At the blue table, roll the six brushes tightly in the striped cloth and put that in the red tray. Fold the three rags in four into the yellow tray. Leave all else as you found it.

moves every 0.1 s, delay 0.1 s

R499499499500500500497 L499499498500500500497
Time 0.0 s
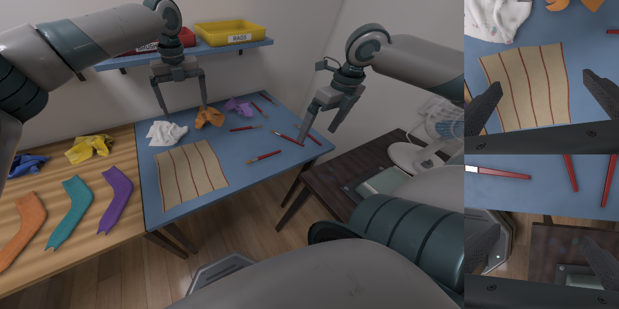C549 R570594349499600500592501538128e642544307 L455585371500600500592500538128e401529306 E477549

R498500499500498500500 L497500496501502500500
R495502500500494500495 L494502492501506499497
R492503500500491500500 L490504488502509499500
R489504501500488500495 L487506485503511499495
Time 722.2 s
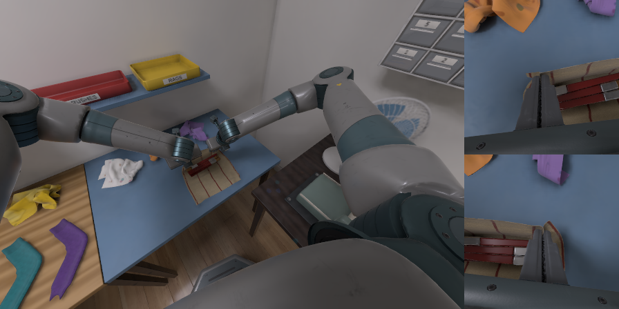C549 R474650383466583544584506554002e571556359 L442649361476584549586494551002e393541304 E477549

R506500491516500510500 L505500488515499511500e511535508
R506500492516500509500e513522495 L505501490515499510500e510541505
R505501493515500509500e516533490 L504502491514499510500e509543505
R504502493514500508500e514537489 L503502492514499509500
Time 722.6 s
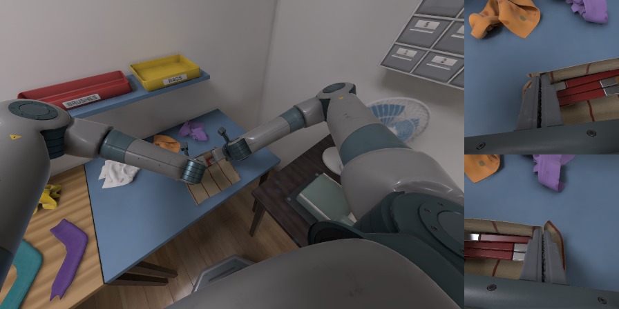C549 R476650380457569559583505555002e578566356 L444649358467570564586495550002e397552307 E477549

R504502494513500508500e515536488 L503501493513499509500
R504502495512500507500e510529490 L503502493512499508500
R503502496511500507500e507525491 L502503494510499507500
R503502496510500506500 L501503495509499506500
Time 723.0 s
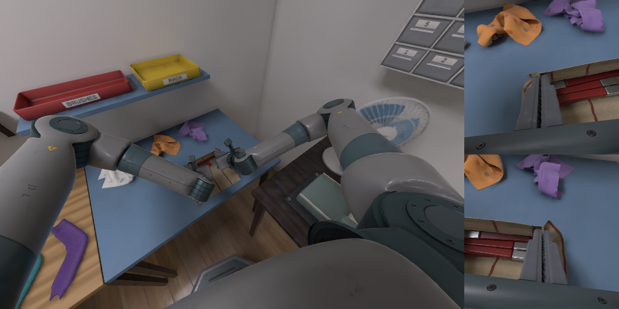C549 R477651378451555568583504556002e583578353 L445650356460555573586496550002e403563309 E477549

R502502497508500505500 L501502496507499505500
R502502497507500504500 L501501496506499504500
R502501498505500503500 L501501496504500503500
L500501497503500502500
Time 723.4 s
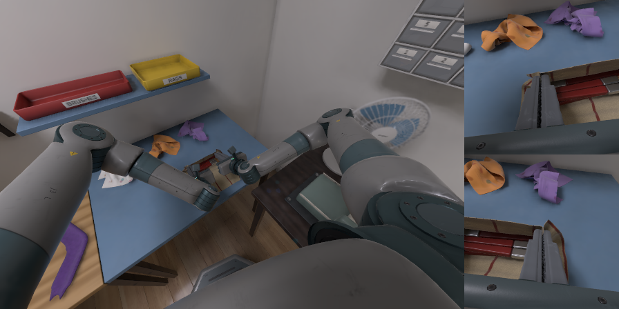C549 R478652378448545572582503557002e585585350 L446652355456546577586497551002e408568310 E477549

R501499499502500501500
R500499499
hold
hold
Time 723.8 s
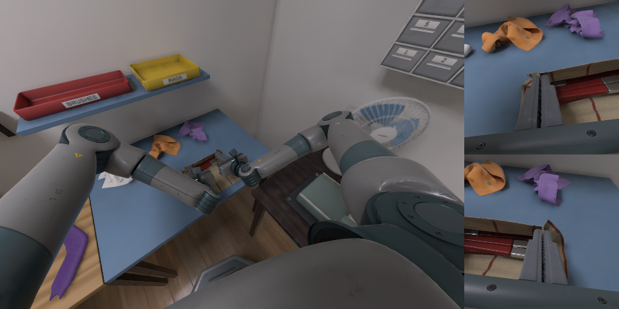C549 R478653377447543573582503558002e586587349 L446652355456544578586497550002e410570310 E477549

hold
R500499499500501499528 L499499499500500500528
hold
hold
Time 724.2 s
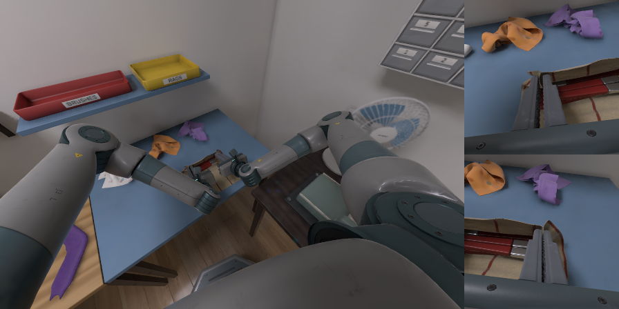C549 R478653378447543574582503557015e586587349 L446652355456544578586497550022e410570310 E477549

R499498499500500500500
hold
hold
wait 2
R505498492499500499503 L503498492499499499503
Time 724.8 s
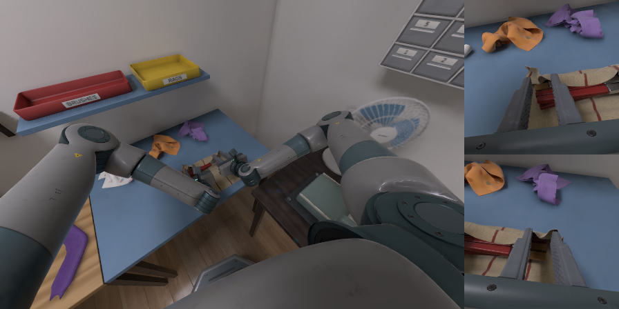C549 R478652378448543574582503557030e586587349 L446652355456544578586497550030e410570310 E477549

R510497485497500498504 L507497485497499499504
R515497479496500497500e510492499 L511497479496499498500e504501501
R516496476496500496503e510491499 L513497477495499497503e505501502
R517498475495500496500e510492499 L514499475494498497500e504503501
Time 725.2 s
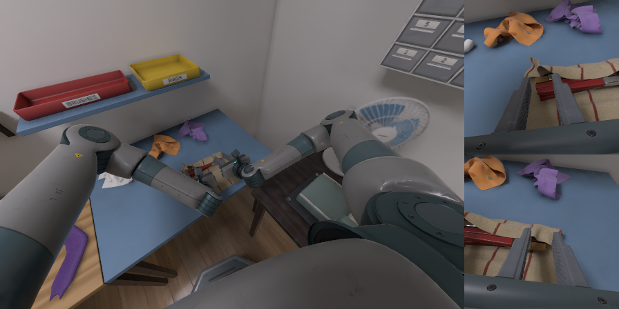C549 R482652373449547572582503557037e588586349 L449651350456548576586497551037e410570310 E477549

R517500474494500495500e509494498 L513501474493498497500e503505500
R517501473494500494500e508494499 L513502473493498496500e503506500
R517501472493500494505e507494499 L514501471492498496505
R517502471493500494500e506495499 L514501470492498496500
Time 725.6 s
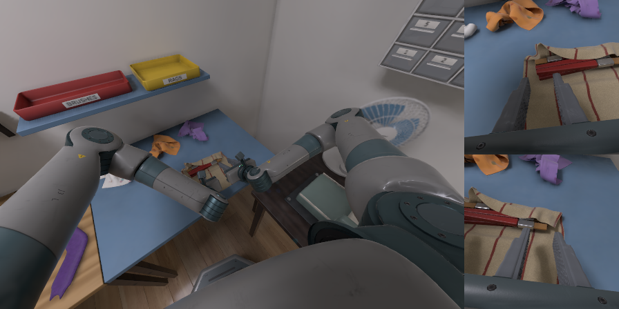C549 R488652363452555568582502557042e591583348 L454652341457556571585498553042e412572310 E477549

R517501472493500494503e504495499 L514501470492499496503
R516501474494500494500e503495500 L512502472492499496500
R514501476494501494500 L511502475493499496500
R512501479495501495500 L509501479494498497500
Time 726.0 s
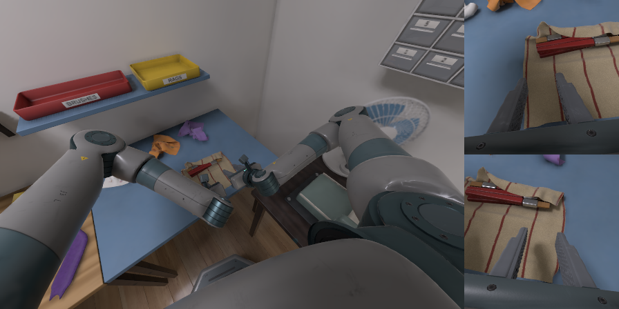C549 R494652354456564563582501557045e593581348 L459652330459565564584500555045e413574310 E477549

R509501484496500496500 L507501483495499498500
R506500490 L504501489
L502500494499500499500
L500499498
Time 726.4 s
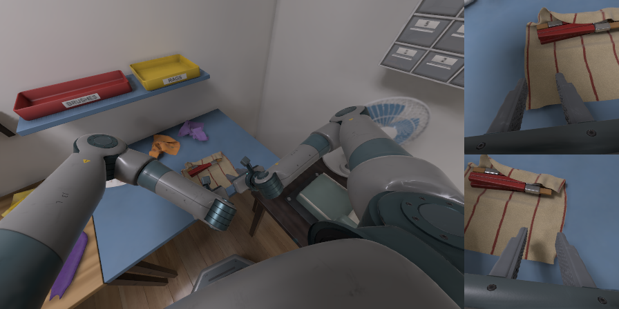C549 R497653349459568560582500557045e594581348 L461653325460569560583501556045e413577310 E477549

hold
hold
L498499502499503500500
L497498505497507501500
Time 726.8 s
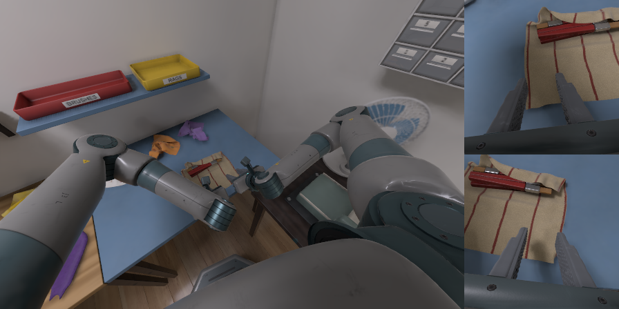C549 R497653349459569560582500557045e594581348 L461653325460570560583500556045e413577309 E477549

L496497508495510501500
L495497510495512501500e483477499
L494497512494513501500e479474498
L494497512493515501500e478471497
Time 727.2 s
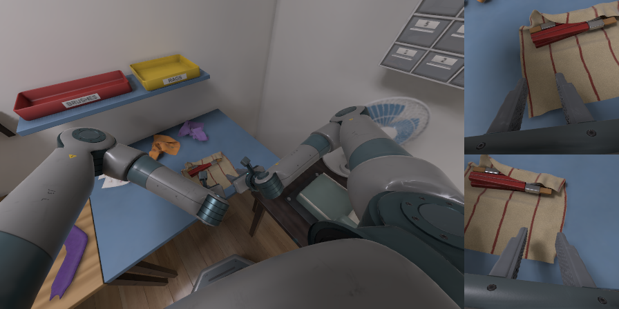C549 R497653349459569560582500557045e594581348 L460653328466573560589504545045e409572309 E477549

L494497513493516501500e475472495
L493496514493517501497e475469494
L493496514492518501500
L493496515491519501500
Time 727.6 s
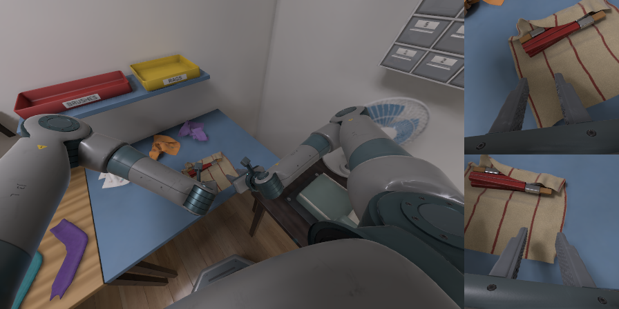C549 R497653349459569560582500557045e594581348 L458652334477577559596509525042e401561308 E477549

L492496515491519501500
L492496515491520501500
L491496515491520501500e479468488
L491495516491521502497
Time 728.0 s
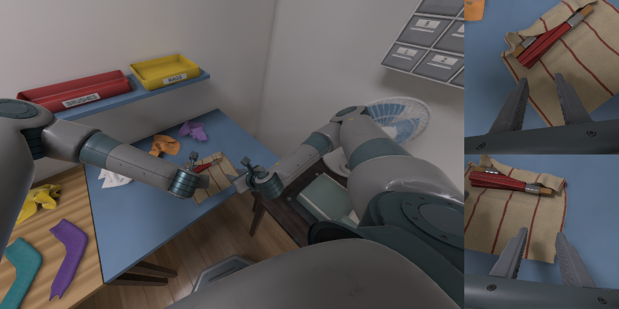C549 R497653349459569560582500557045e594581348 L455650340490584554599512500042e392550304 E477549

L491495516491521502500
L491496515491521502500e485476489
L491495515491520501500e486482489
L491495514491520501500e484491489
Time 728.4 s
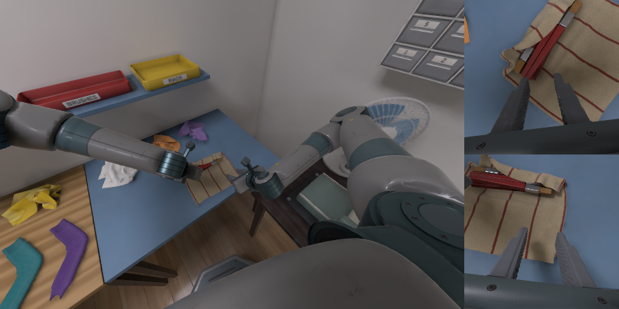C549 R497653349459569560582500557045e594581347 L452650346500589545595513473039e386539300 E477549

L490495514491520502500e487495491
L491496514491520502497e489499493
L491496513491519502500e496497497
L491496513492518501500e500495499
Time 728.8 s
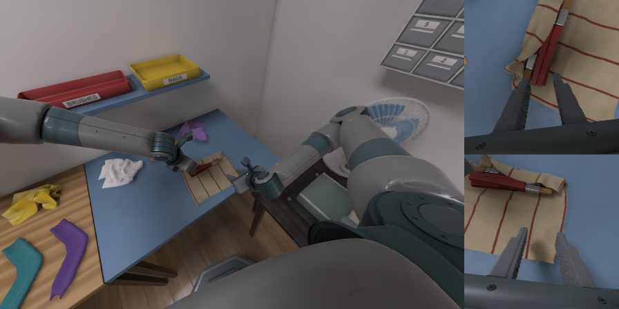C549 R498653349459569560582500557045e595581347 L449648351508594533585510449036e381536297 E477549

L492495512493517501500e503495501
L492496511493516501500e504498502
L493496510494515501500
L493496509494514501500
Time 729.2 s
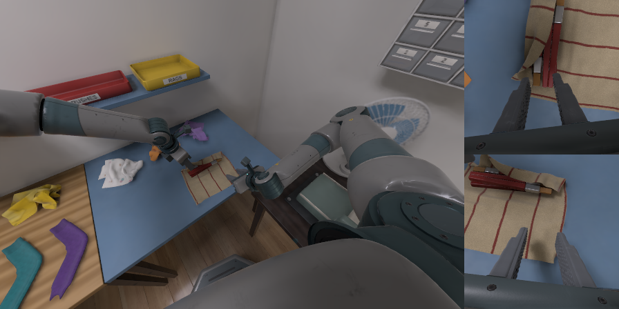C549 R498653349459569560582500557045e595581347 L446647356513597521572506431036e382534297 E477549

L494496507495513501500
L494496506495512501500
L494498505496510501500
L496498504497508501500
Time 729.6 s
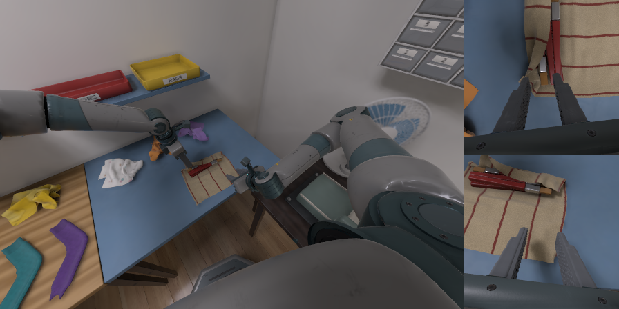C549 R498653348459569560582500557045e595581347 L444646359514598512560501420036e382537297 E477549

L497498502
hold
L499499499
hold
hold
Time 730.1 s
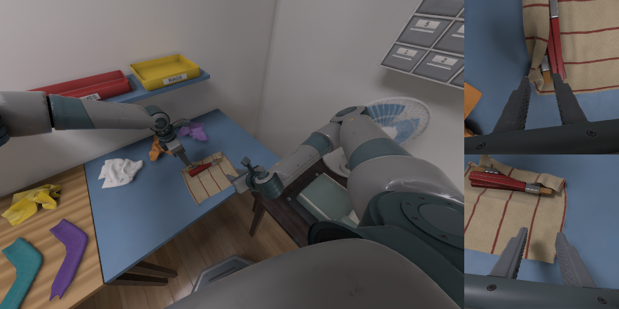C549 R498653348459569560582500557045e595581347 L443646360514599510556500417036e382539298 E477549

L500501501499504501496
L500503504497509501493
L500504507495513502500
L499505509495516503496e519514513
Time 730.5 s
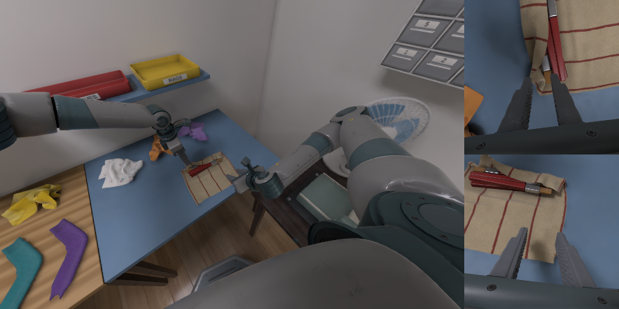C549 R498653349459569560582500557045e595581348 L443646361514599506550498414029e383540299 E477549

L499505511494518504500
L499506511494518504500
L499507510494517503500
L499507508494516503496
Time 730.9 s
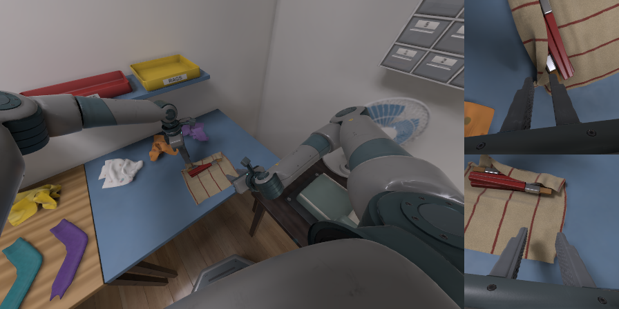C549 R498653348459569560582500557045e594581347 L443649366510599496531493405025e391546304 E477549

L499507506494513502500
L499508503495509502500
L499509500495504501500
L500510497495502500500
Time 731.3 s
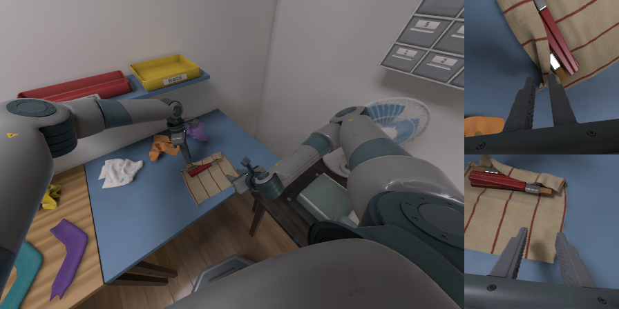C549 R497653348459569560582500557045e594581347 L442652368506599487516486402021e399552307 E477549

L500512496495500500500
L500513497496500499500
L500512497496500499500
L499509497497500499500
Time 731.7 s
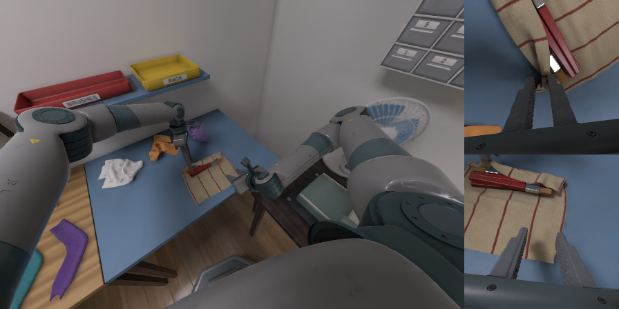C549 R497653348459569560582500557045e594581347 L443657367507598481515480403021e403558309 E477549

L500505497498500500500
hold
hold
L499499499500500500497
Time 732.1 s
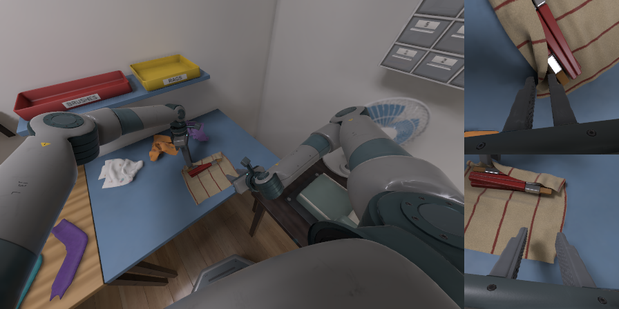C549 R497653348459569560582500557045e594581347 L443659367507597478515477404021e405561309 E477549

L499499499500500500496
hold
L500499498500500500503
hold
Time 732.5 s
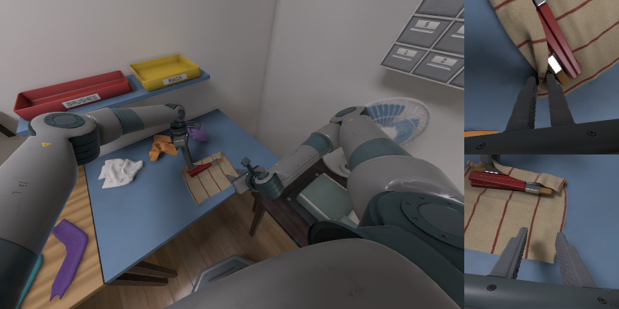C549 R497653348459569560582500557045e594581347 L443659367507597478515477404017e405561309 E477549

hold
hold
L500498499501500500480
hold
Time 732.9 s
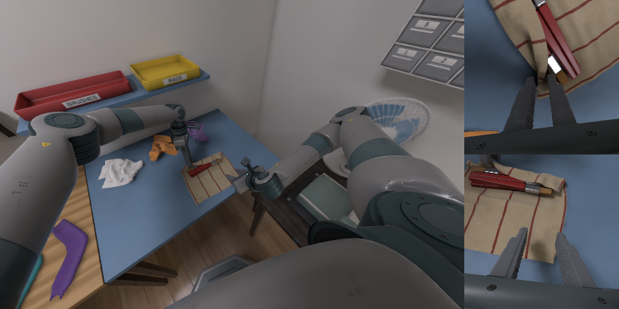C549 R497653348459569560582500557045e594581347 L443659367507597478515477404016e405561309 E477549

hold
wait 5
L499496498502497500500
L499491497505495501500e488486496
L499487496508492501500e481477494
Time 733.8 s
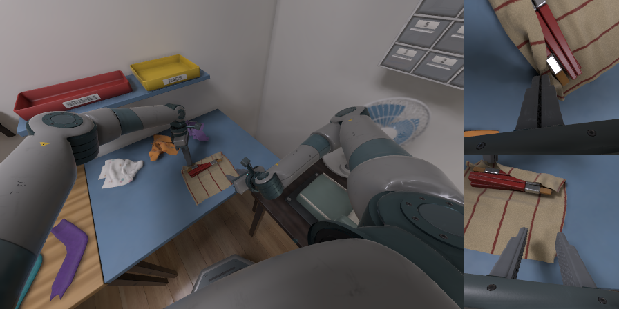C549 R497653348459569560582500557045e594581347 L443659367507598479516478404002e404560309 E477549

L500485495510491501500
L500486494511491501500
L500488495512492502500
L501492494512493502500
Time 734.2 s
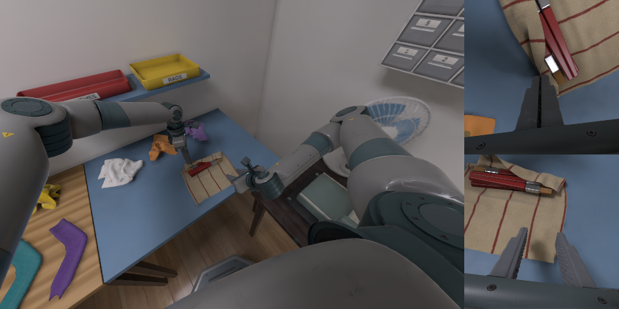C549 R497653348459569560582500557045e594581347 L443653366507599491526490404002e396550306 E477549

L502495494512494502500
L502496493512494503500
L502496493513495504500e494483495
L503497491514495504500e494490496
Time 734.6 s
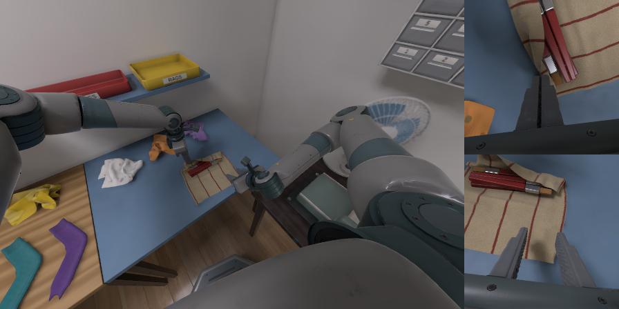C549 R498653348459569560582500557045e595581347 L443651364504600507534506406002e392542304 E477549

L503497491515496505500e494493496
L503497491515496505500e494500497
L503497492515496505500e494507498
L503497493515496505500e498508500
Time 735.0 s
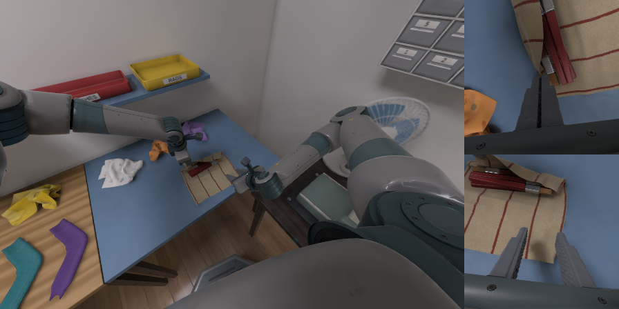C549 R497653349459569560582500557045e595581347 L444651361497597525538524411002e390538302 E477549

L503497493515497506500e502508502
L503498493515497506500e506507504
L504499493515497507500e508511506
L504501493515497507500e512515508
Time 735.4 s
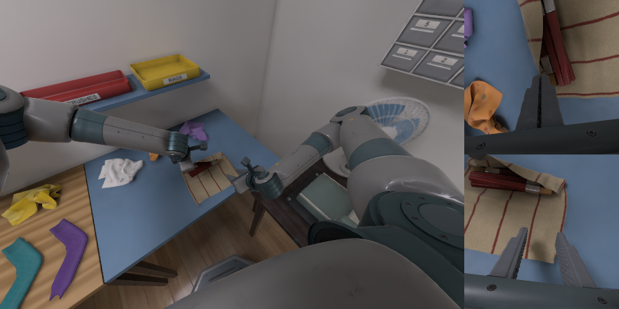C549 R497653348459569560582500557045e595581347 L446650359489590542540543419002e389541302 E477549

L503502493516497508500
L503503492516497508500
L503503492516497508500
L503504493515497508500e517531508
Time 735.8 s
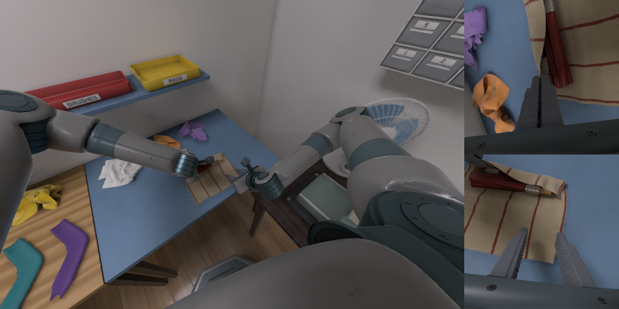C549 R497654349459569560582500557045e594581347 L447652357479579558538561430002e394548305 E477549

L503504493514498508500e512536505
L502503494511498506500e511533503
R499499499 L502501495509498505500e508525502
Le508513502
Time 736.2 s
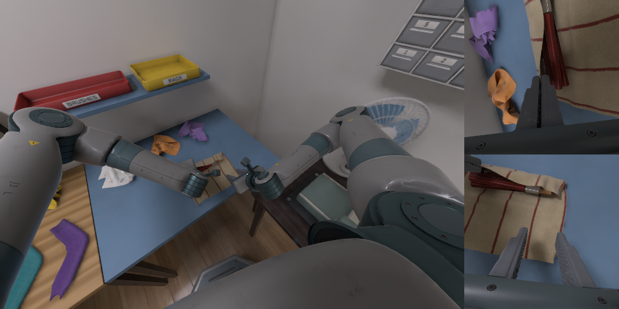C549 R497653349459569560582500557045e594581347 L448653355471566570533575443002e399559308 E477549

hold
L500499499501500500500
hold
hold
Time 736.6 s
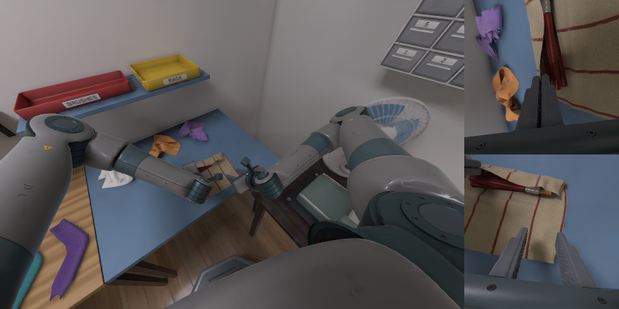C549 R497653349459569560582500557045e594581347 L448653354468562572532579447002e401562308 E477549

L499500499503496503500
L500501498506491506500
L501502497509487509500
L501501497510485510500
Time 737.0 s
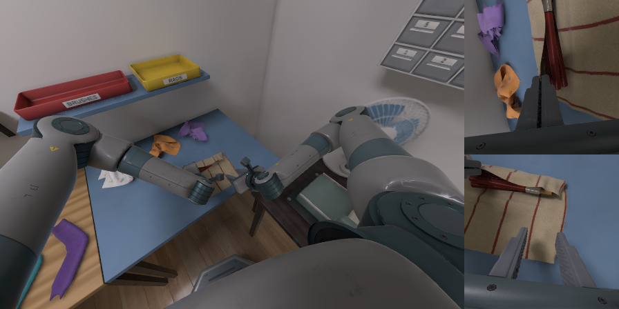C549 R497653349459569560582500557045e594581348 L448654354463558572532581451002e405564309 E477549

L501500497509486510500
L501499496508488508500
L500499497505492505500
hold
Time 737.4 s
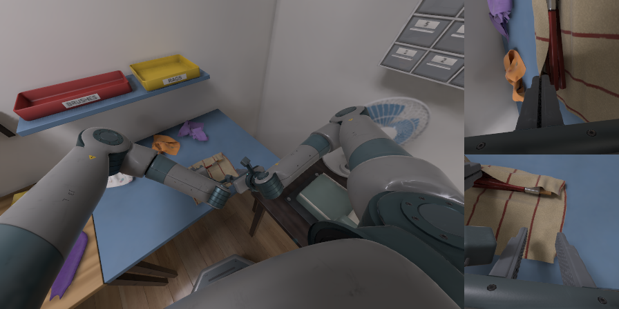C549 R497653349459569560582500557045e594581347 L449654354445545570529589466002e417574311 E477549

L499499499501499501500
hold
hold
L500499499500500500510
